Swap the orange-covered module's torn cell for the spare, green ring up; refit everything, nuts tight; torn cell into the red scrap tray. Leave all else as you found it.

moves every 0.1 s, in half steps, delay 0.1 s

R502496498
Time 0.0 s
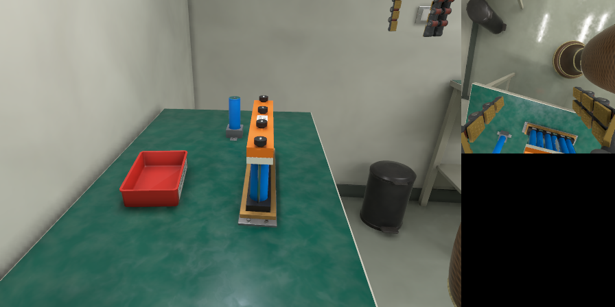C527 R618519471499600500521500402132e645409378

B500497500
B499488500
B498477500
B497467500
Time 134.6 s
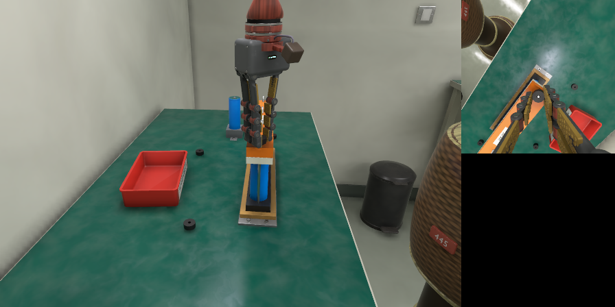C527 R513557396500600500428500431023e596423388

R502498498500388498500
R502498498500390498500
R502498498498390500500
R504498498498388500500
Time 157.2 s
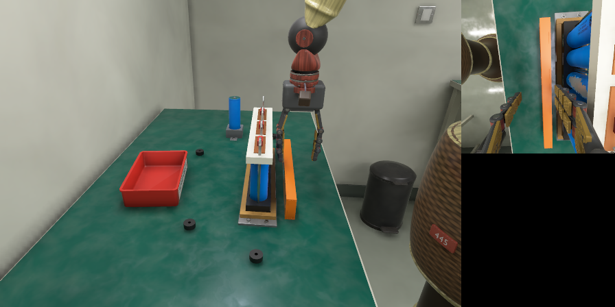C527 R541585429500600500401500514070e589425408

R502520498
R502524498
R504518498
R506510498
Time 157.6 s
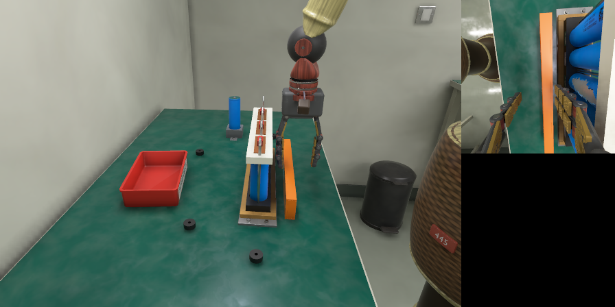C527 R541590429501600500401501514070e585428410

R510500498
R514496499
R516492497
R518492497
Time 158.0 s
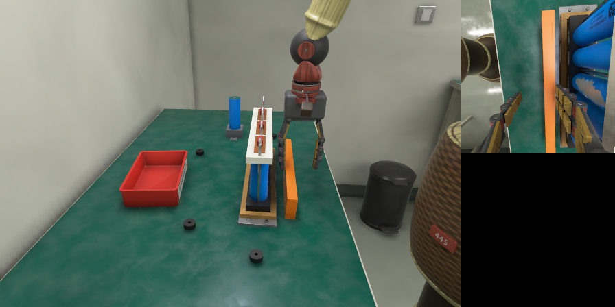C527 R543590429500600500401500514070e586428410

R518492497
R516494497
R516496497
R518496497
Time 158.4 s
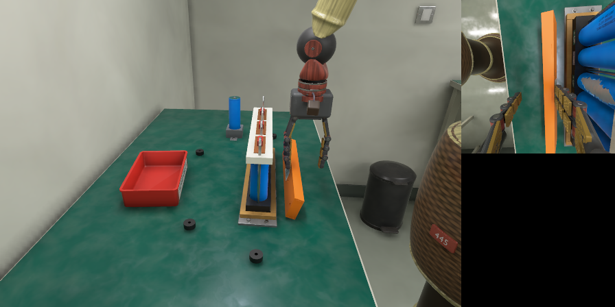C527 R546590428500600500401500514070e588427409

R518498497
R518498497
R516498497
R516498497
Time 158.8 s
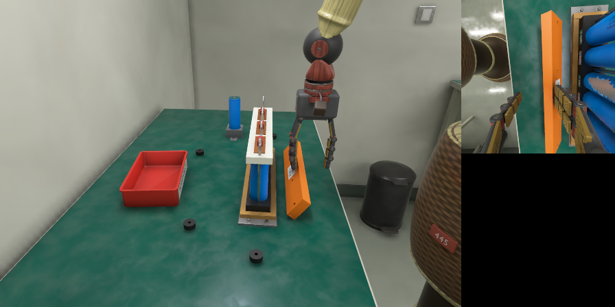C527 R549590428500600500401500514070e590426409

R512500497
R508500498
hold
hold
